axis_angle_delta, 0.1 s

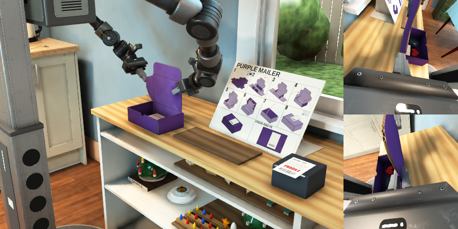R 509 -147 150, 0 87 -50, 100 0 0, 8. L 530 87 155, -1 -85 -53, -100 1 0, 0. Base. Camera -579 -1349 634, 62 71 -34, 75 -66 -1

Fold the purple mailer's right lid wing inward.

right position: 0.0 0.0 0.0; rotation: -0.85 -0.46 -0.25 0.1; gripper: 0.0
left position: -1.8 -0.9 -0.5; rotation: 0.14 -0.25 0.96 0.4
base: 0.0 0.0 0.0
